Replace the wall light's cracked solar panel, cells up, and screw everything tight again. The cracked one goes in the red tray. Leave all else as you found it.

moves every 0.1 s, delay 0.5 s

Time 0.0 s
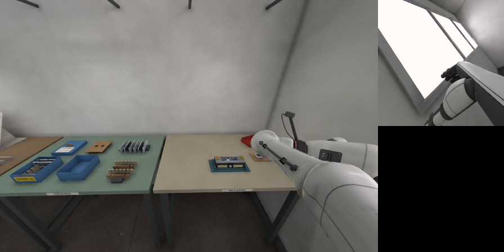C526 R635553318599512506510465407136t521485675i530648677m506649678r482650673l460647646e541536248

hold
B502497503
B508489510
R501500500 B516478520
B524468530
B531460538
B536455544
B538452546
B538452547
B536453546
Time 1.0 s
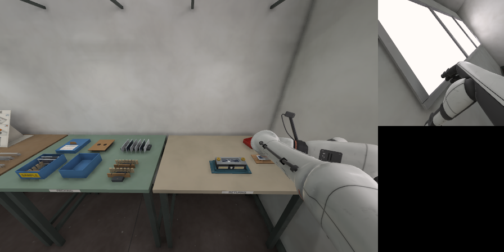C526 R635553318599512506510465407136t521485675i530648677m506649678r482650673l460647646e539536247

B533458541
B528465534
B521473527
B513483517
B505493507
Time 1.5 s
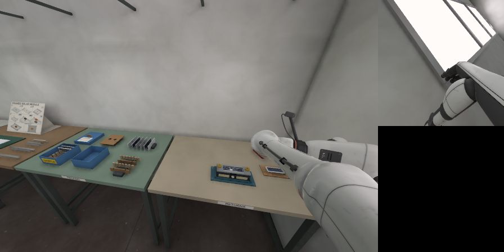C526 R635553318599512506510465407136t521485675i530648677m506649678r482650673l460647646e541536248

hold
hold
hold
hold
hold
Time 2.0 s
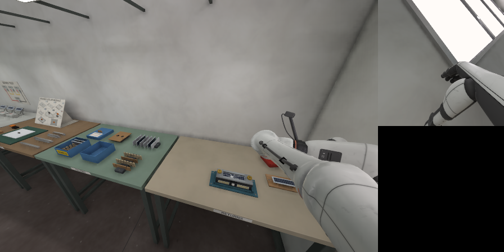C526 R635553318599512506510465407136t521484675i530648677m506649678r482650673l460647646e540536248

Ri499500500m500491500r500498500
Ri496500500m500463493r500472500l501489505
Ri493500499m501428466r501427480l505450508
Ri493500499m503427436r503413438l510414480
Rm503455443r503442426l509423439
Rr502480450l506461437
Rm500497490l501494462
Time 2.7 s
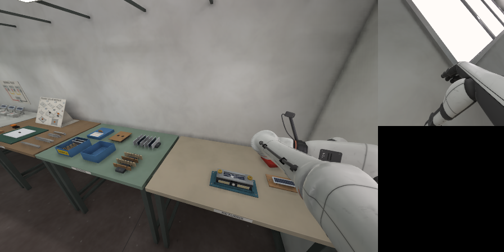C526 R635553318599512506510465407136t521485675i529649677m506644678r482648673l460647646e541536248

Rm500499493r501500497
Rr501500497l501500497
Ri500497501r500501494l500502496
R499501501499500502500t500506501i500487502l500502496
R497502502496500504500t500511502i500482502
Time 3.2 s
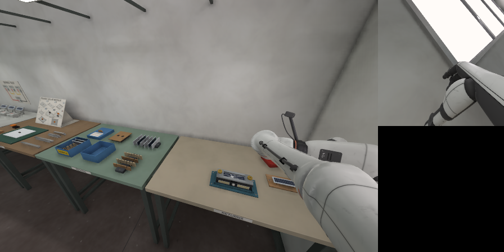C526 R635553318599512506510465407100t521484675i522648676m508563612r485556600l470553593e541536248

R495503504493500507500t500512501i500485501
R494505506492499510500t500513500i500488500
R492506507491498512500t500510500i500488500
R491507508489498513500t500511500i500488500
R491508508488498514500t500512500i500488498
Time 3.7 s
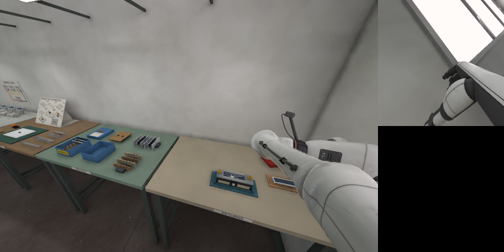C526 R635554318599514506510464407091t522488676i522639678m508562606r486557594l470556585e541536248

R492508509489497515500t500511500i500488491
R492508509489496515500t500510500i501488484
R492508509489496514500t500509497i502489481
R492508509489495514500t500510491i502490487
R492509509490494514500t500511483i500497494
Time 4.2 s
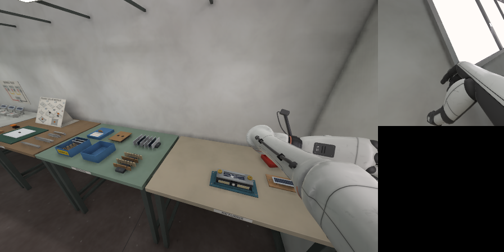C526 R630558322594535503521451416062t522506677i522618678m508562606r486557594l470556585e541536247

R491509509490494514500t500508484i500497499
R491509509490494514500t501508486i500497500
R492509509490493514500t501505496i500499500
R492510509491492514500t500507500i501493498m500500497r500501498l500500498
R492510509491491514500t500499499i500499500m500500499r500501500l501500500
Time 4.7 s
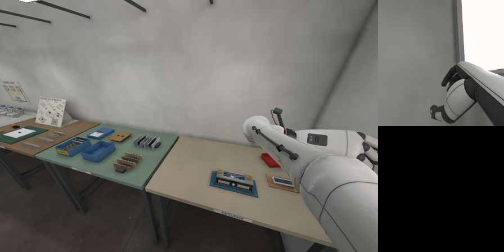C526 R625564327580560499542443430035t522524671i524598657m508562606r486557594l470556585e541536247

R491510509491491514500t501501498l500500501
R491509509492491513500m500500502r500500501
R491511510492490513500t501504499
R492511510493489513500t501509497i501492497m500500499r500500498l501500498
R492511509493489513500t500502500i500499500m500501500r500499500l501500500
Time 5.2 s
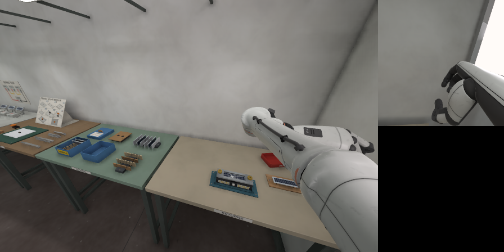C526 R619571332562578495565445448021t523535657i524594655m508562604r486557593l470556584e541536247

R491511509493488512500i500501500
R490511510494488512500m500500501r500500501
R490512510495487512500
R491512510495486512500
R490512510496486511500
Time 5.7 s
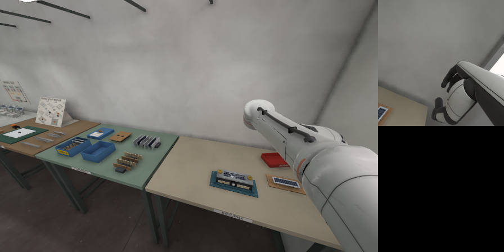C526 R613579338540591490587458472014t524541653i525591655m509561604r486557593l470556584e541536248

R490512510497486510500
R489513510497485510500
R489514510497484510500
R489514510498484509500
R489514510500484509500
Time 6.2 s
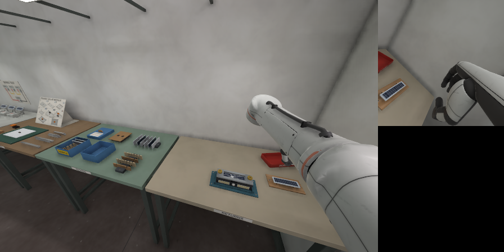C526 R607586343523596486597477499019t524538655i524595656m509562605r486557594l470556585e541536247

R488514510500484508500
R488515510501483507500
R488515510502483506500
R487515510503483506500
R487515511504483505500
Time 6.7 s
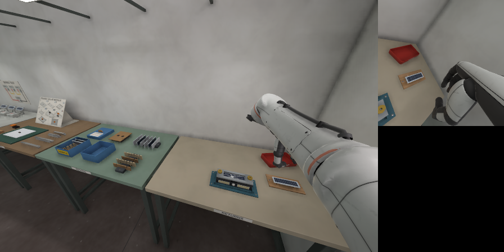C526 R600593349511598484596494526019t524538655i524595656m509562605r486557594l470556585e540537245

R487516510505483504500
R486516510505483503500
R485517510506483503500
R486516510507484502500
R487515509508486501500
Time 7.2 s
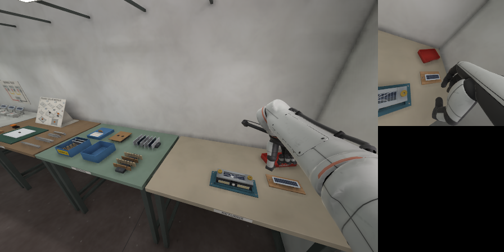C526 R593601355503599487583505556019t524538655i524595656m509562605r486557594l470556585e539537242

R489513507507488500500
R492510505506491500500
R495506503504495500500
hold
hold
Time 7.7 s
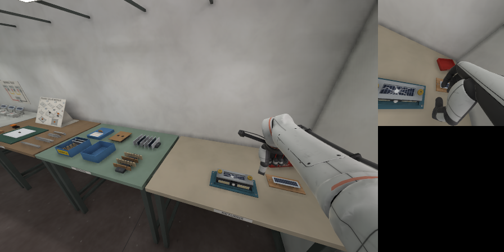C526 R584611363502600498558501581019t524538655i524595656m509562605r486557594l470556585e537538237

R500500499
hold
hold
R500501500
R500506500e500506500
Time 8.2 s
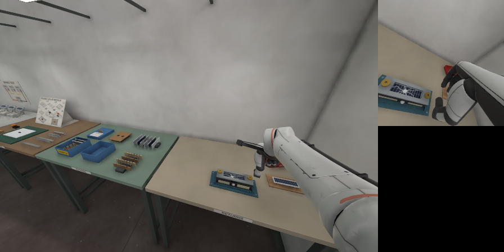C526 R582614365502600503551496586019t524538655i524595656m509562605r486557594l470556585e536538235

R500514499e500515500
R500520499e500521500
R501520500e500522500
R501517500e500519500
R500509500e500510500
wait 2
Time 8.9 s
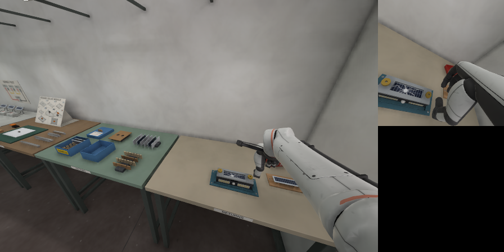C526 R582615365502600503551496586019t524538655i524595656m509562605r486557594l470556585e536538235

hold
hold
hold
hold
hold
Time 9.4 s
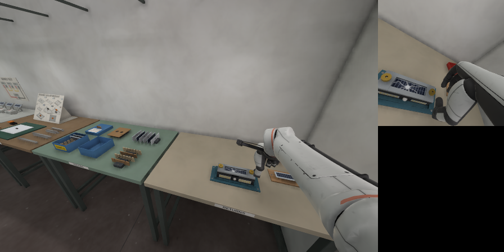C526 R582614365502600504551496586019t524538655i524595656m509562605r486557594l470556585e536538235

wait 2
R500500500
R499503503
R498507507500499500500
R498512509
R498515509
R499516505
R500515502
R500512500
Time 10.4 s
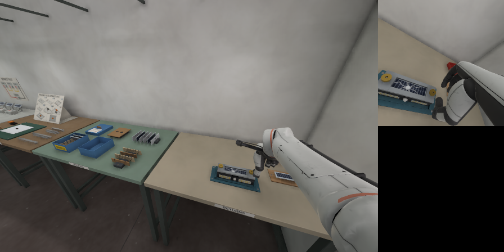C526 R581616366502600504550496586019t524538655i524595656m509562605r486557594l470556585e537538236

R500509499
hold
hold
hold
hold
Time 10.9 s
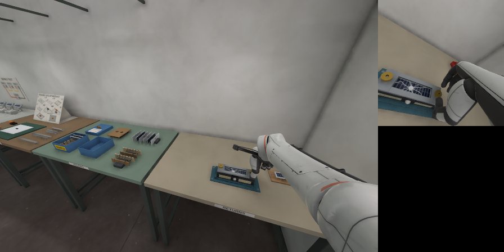C526 R581624369502600503550496586019t524538655i524595656m509562605r486557594l470556585e538537240

hold
R500500500t501501500i500499501
R500501500500499500500
R500503500i500499500
R501504500
R501504500
R500504500
R500505499
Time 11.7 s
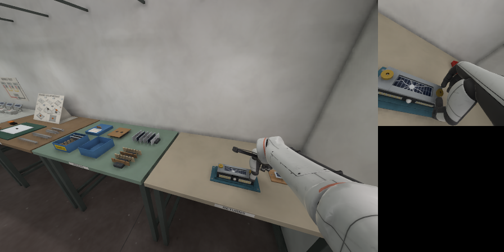C526 R581625369502600504550496587018t524538655i524595657m509561605r486557594l470556585e538537240

R500499499
hold
hold
R500500500
hold
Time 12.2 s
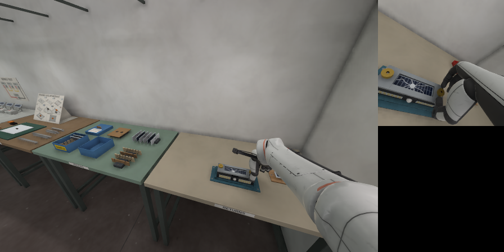C526 R581627369502600504549496587017t524539654i524594656m509561605r486557594l470556585e539537241

hold
R499498500t499500500
R499497500500500499500
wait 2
R500499499
Rt501505500i501495500
hold
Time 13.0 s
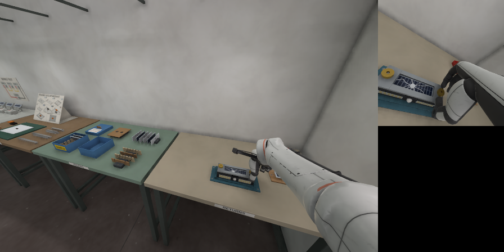C526 R581626369503600503549496587018t524539655i524594656m509561605r486557594l470556585e539537241

Ri500495500
Rt500502500i500495500
Ri500495500
Rt500502500i501495500
Rt500503500i500500499
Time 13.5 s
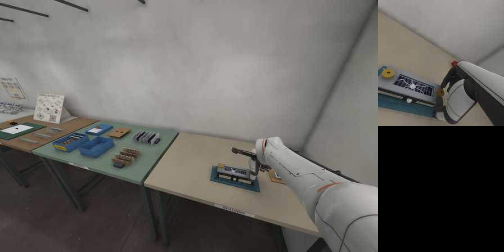C526 R580626369503600503549495587012t524542655i525591656m509561605r486557594l470556585e538537240

Rt500500499i500498499
Rt500504497i500494497m500501497r500500497l500500497
Rt501508496i502490496m500500495r500500496l501500496
R500500500500496500500t501509496i502490495r500500496
R500500500500489500500t501510497i502490496m500500495r500500496l501501496
R500500499500483500500m500500496r500500496
R501500499500481501500m500500496r500500496l501501497
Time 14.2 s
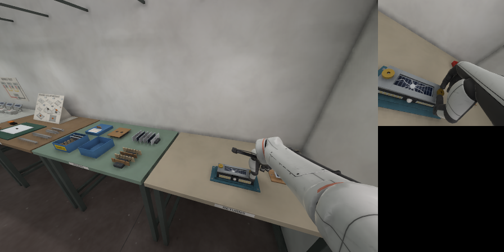C526 R580626369503600503549495587008t525545654i525587656m509562604r486557593l470556584e538537240

R501501500500482501500m500500496r500501496l500501497
R501501500500482500500m500500496r500501496l500501497
R501501499500480500500m500500496r500501496l500501497
R501501499500478501500m500501496r499501496l500501497
R501501499500477501500
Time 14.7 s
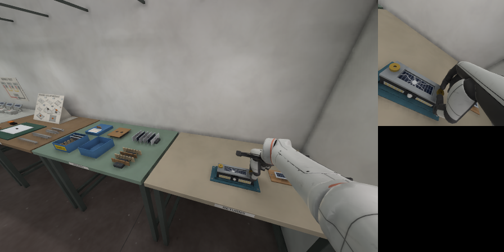C526 R580626369502600503526496596006t525546654i526585656m509562596r486557586l470557578e538537241

R501502499500475501500
R501502499500471501500m500501498r500502499l500501499
R501502499500467502500
R500502499499465502500
R500503499499464501500r499502499
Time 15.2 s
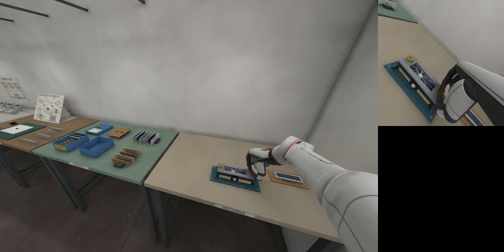C526 R580625369501600504490496599006t525546654i526586656m509563591r486558581l469559574e540536248

R500503499499464501500
R501503498499464501500
R501503498498464501500
R500503498498464501500
R500503498498463501500
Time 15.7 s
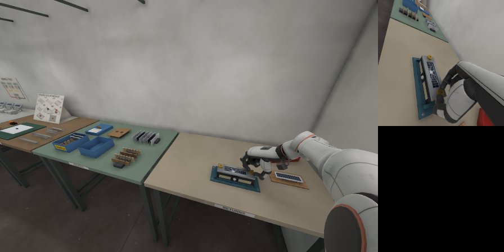C526 R580625370499600504429496571007t525546654i526586656m509564589r486560580l469560573e550538264

R500503498498468501500
R500503498497482501500
R501503498
hold
hold
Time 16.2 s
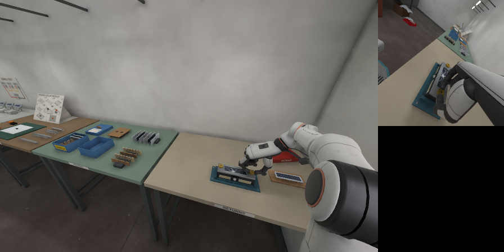C526 R579625370496600503401496517007t524547654i525586656m509564589r485561580l469560573e561544283

R500499499500500500500
hold
hold
hold
Rt501507497i501492497
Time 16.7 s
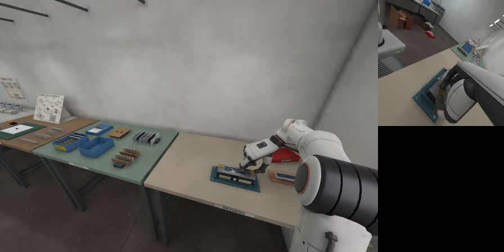C526 R579625370495600500400495501007t524546654i526586656m509564589r485561580l469560573e564547288

Rt500502499i500497499
Rt500499500i500501500
Rt500499500i500501500
Rt500498500i500502500
Rt500497500i500502500
Rt500495500i499505500m500499503r501499502l500499502
Rt500497500i499505500m500499508r501500505l499500504
Rm500498512r501498505l500498505
Ri500501500m500498510r500497509l501497508
Rm500500508l502496505
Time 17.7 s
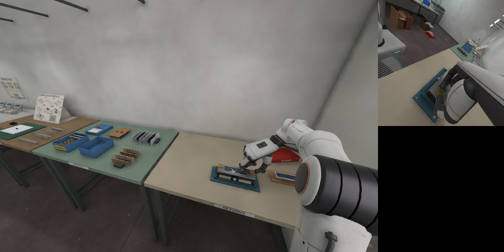C526 R579625370495600500400495501011t524544654i525588657m509564589r485561580l469560573e563547288

Rm500501505r499499507l501499503
Rm500501503l501500502
Rr500500503l501500503
Rm500500501
hold
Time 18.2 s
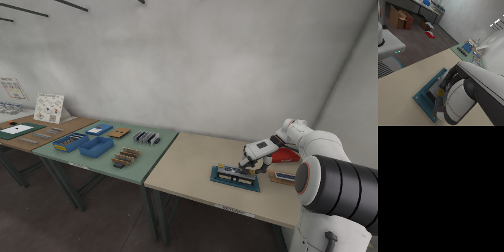C526 R579625370495600500400495501015t524540654i524593657m509561602r486557589l469556581e563547288

hold
hold
R500499499499500499500
hold
R499499499
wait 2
R500499498501508501500
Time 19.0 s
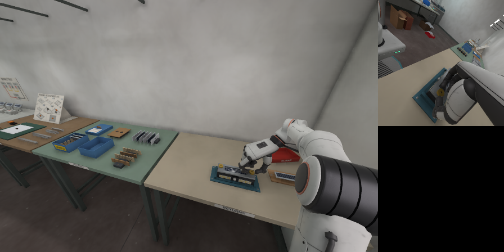C526 R579625370496600500400496501015t524540654i524593657m509562605r486557594l470556584e563547288

R501500498501518501500
R501499497501531500500
R501499498501543500500
R500498498501548500500
R501498498501547499500
R501498498502544499500
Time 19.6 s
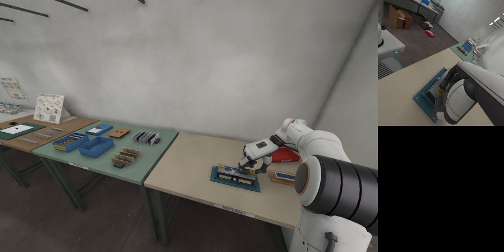C526 R579625370495600500401495509015t524540654i524593657m509562605r486557594l470556584e562545285

R500498498502540499500
R500499498502536499500
R500498498502531498500
R500499498501526498500
R499499499500523499500
